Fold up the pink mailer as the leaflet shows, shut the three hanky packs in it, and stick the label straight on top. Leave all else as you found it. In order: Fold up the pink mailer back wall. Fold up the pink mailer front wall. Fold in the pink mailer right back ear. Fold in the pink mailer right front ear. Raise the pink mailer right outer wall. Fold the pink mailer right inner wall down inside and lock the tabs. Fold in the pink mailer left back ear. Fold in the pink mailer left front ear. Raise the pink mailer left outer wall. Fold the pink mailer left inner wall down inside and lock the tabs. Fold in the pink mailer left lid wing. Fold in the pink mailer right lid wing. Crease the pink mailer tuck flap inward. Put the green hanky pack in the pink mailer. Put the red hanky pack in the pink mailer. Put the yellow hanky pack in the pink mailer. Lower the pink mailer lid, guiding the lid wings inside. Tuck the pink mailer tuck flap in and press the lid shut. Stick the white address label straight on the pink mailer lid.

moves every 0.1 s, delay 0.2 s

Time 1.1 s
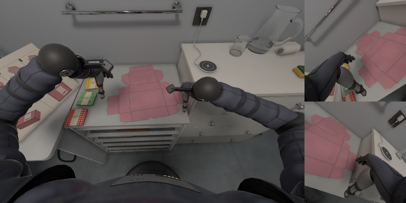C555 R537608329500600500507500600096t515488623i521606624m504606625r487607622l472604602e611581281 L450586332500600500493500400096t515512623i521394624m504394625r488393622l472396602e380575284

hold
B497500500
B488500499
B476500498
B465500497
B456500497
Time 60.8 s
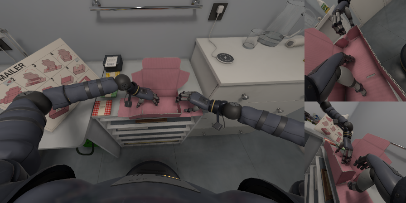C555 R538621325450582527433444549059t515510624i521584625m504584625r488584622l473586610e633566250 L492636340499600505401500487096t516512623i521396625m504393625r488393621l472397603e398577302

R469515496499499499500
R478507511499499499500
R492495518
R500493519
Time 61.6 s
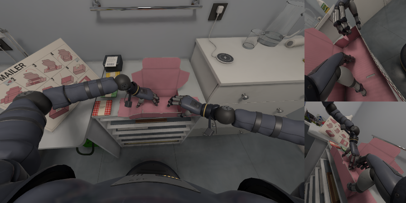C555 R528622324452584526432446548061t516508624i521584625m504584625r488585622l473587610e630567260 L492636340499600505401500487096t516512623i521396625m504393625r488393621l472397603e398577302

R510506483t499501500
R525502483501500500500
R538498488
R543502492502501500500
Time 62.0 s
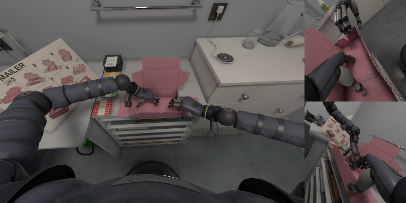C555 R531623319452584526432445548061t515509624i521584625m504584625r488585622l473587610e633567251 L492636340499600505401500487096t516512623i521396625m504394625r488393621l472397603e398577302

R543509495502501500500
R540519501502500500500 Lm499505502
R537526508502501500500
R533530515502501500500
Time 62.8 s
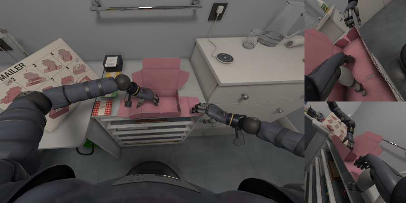C555 R563636322452582532432443546060t515509624i521584625m504584625r488585622l473587610e634570241 L492636340499600505401500487096t516512623i521396625m504394626r488393621l472397603e398577302

R496475512498498498500
R497469505499497498500
R495469504499497498500
R489470505498497497500t499503500
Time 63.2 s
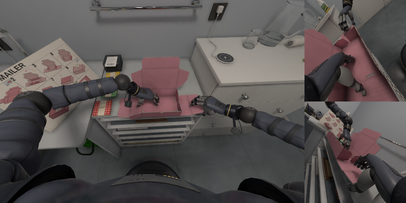C555 R562629330453583530430444545062t516507624i521584625m504584625r488585622l473587610e634567245 L492636340499600505401500487096t516512623i521396625m503393625r488393621l472397603e398577302

R482471506498497497500
R478472506498498497500t498503501 Lm501506503
R476474505498498497500 Lm502506503
R474478503498498498500t499503501
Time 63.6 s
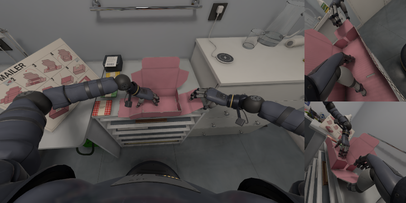C555 R556616332455586526426448543062t515508624i521584625m504584625r488585622l473587610e635561249 L492636340499600505401500486096t516512623i521396625m503393624r488393621l472397603e398577302

R471483502498499498500
R470486502498500497500t500504500
R470488502498501497500
R470493502498501498500
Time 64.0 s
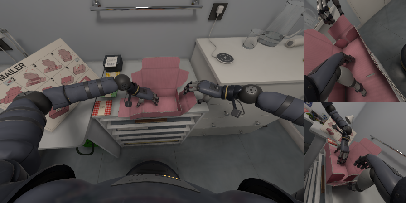C555 R544607333459588523423453543061t515509625i521584625m504584625r488585622l473587610e633556257 L492636340499600505401500486096t516512623i521396625m504393625r488393621l472397603e398577302

R471499501499502498500t500503499 Lm502507503
R480501501
R489501501499501500500
R493502501t501501500
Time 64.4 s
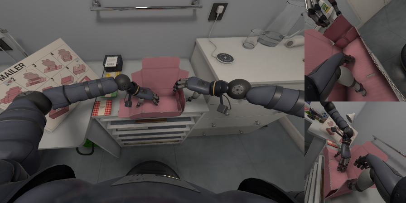C555 R532605333463590522422456545059t514511625i521584625m504584625r488585622l473587610e630548267 L492636340499600505401500486096t516512623i521396625m504393625r488393621l472397603e398577302

R491501499499499500500e498509504 Lm501508502e504500503
R491501499e500525498
R494501502500501500500t502501500e500535494
R491500502500500499500e498542494
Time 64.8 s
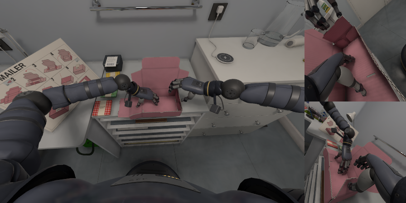C555 R528605332463590521422457545060t513510624i521584625m504584625r488585622l473587610e628552269 L492636340499600505401500486096t516512623i521396625m504393625r488393621l472397603e398577302

R489500500t503502500e493549494
R494501502500501500500t504503500e490553489
R493504502500502500500t504504500e482562487
R492508502500504499500e472570486
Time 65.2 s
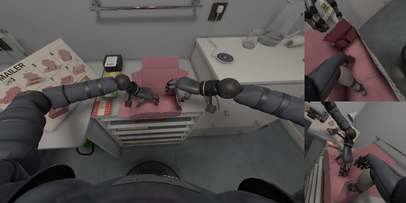C555 R524605332464591521421458545062t513507624i521584625m504584625r488585622l473587610e626572266 L492636340499600505401500486096t516512623i521396625m504394625r488393621l472397603e398577302

R491511502499505499500t503505500e469561487
R490511503499505500500e472544491
R488511502500504500500t502504501e473535494
R497505501500503500500t502504501e478530490
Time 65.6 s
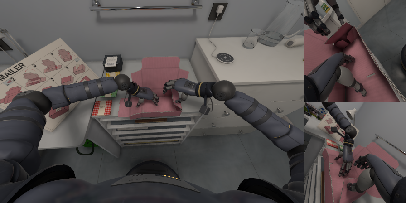C555 R522608333466591523424459550061t515509624i521584625m504584625r488585622l473587610e614596261 L492636340499600505401500486096t516512623i521396625m504393625r488393621l472397603e398577302

R520491502501504502500e491518481
R538485502502504503500e509502475
R541493501502503502500
R536501502501502501500t500499500
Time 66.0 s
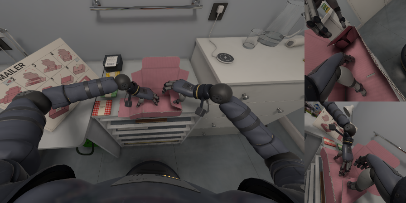C555 R527606334466590526428457554057t517513625i521584625m504584625r488585622l473587610e611604254 L492636340499600505401500486096t516512623i521396625m504393625r488393621l472397603e399577302

R533505503500502501500t499498500
R528505503500502501500t499497499
R515503502t499497499
R504501501
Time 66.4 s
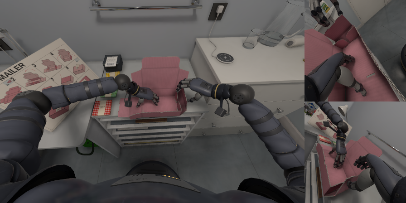C555 R542606334465589528431455556058t517512625i521584625m504584625r488585622l473587610e618599245 L492636340499600505401500486096t516512623i521396625m504393625r488393621l472397603e398577302

Rt499499500 Lm502508502
hold
R504504501
R514510502500501500500
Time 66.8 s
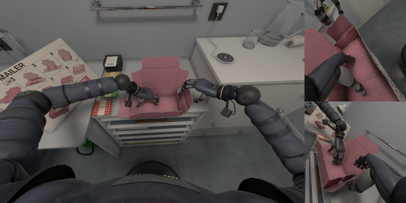C555 R544606334465589529431454556061t515509624i521584625m504584625r488585622l473587610e619598244 L492636340499600505401500486096t516512623i521396625m504393625r488393621l472397603e398577302

R523516502501502500500
R526517502501503501500
R522515501
R511509501
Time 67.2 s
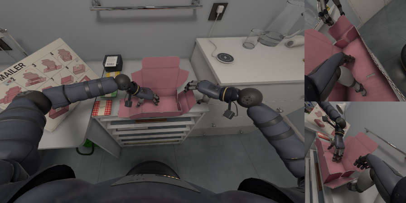C555 R551611334465589530432454557060t515509624i521584625m504584625r488585622l473587610e621597238 L492636340499600505401500486096t516512623i521396625m504393625r488393621l472397603e398577302

R503503502
Lm501508503
hold
hold
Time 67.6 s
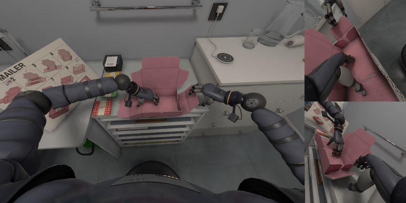C555 R556614334465588531433453558060t515509624i521584625m504584625r488585622l473587610e621597236 L492636340499600505401500486096t516512623i521396625m504393625r488393621l472397603e398577302

hold
R500500501
hold
Lm501509502
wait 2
R512492501499501501500
R525486500498501503500
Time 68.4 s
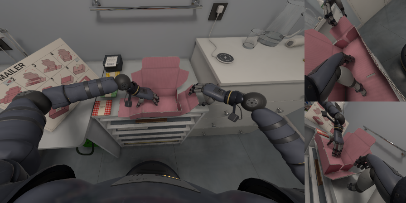C555 R556614334465588531433453558060t515509624i521584625m504584625r488585622l473587610e621596236 L492636340499600505401500486096t516512623i521396625m504394625r488393621l472397603e398577302

R532495499497501503500
R531509500496501503500
R518523500496501503500
R501529500497500502500 Lm502509503
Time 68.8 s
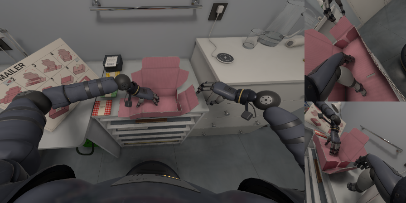C555 R568612334462588528436453561060t515509624i521584625m504584625r488585622l473587610e624593233 L492636340499600505401500486096t516512623i521396625m504394625r488393621l472397603e398577302

R487515502498496501500
R478496504500492500500
R474487506500489500500
R474487506500488500500
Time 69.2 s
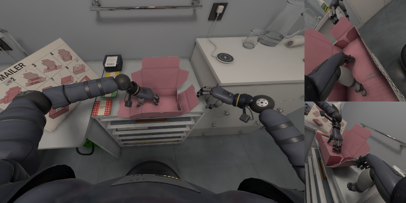C555 R564617334458588523434453558060t515509624i521584625m504584625r488585622l473587610e621596235 L492636340499600505401500486096t516512623i521396625m504394625r488393621l472397603e398577302

R478490506500489500500
R480494506500489500500
R482496506501489499500
R480497506501489499500 Lm502509502
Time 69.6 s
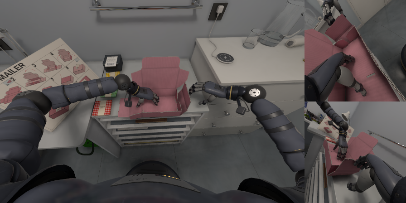C555 R554613336455588516425453546060t515509624i521584625m504584625r488585622l473587610e618598246 L492636340499600505401500486096t516512623i521396625m504393625r488393621l472397603e398577302

R472502506502487499500
R464507506503485499500
R468512505503484497500
R478515506503484495500
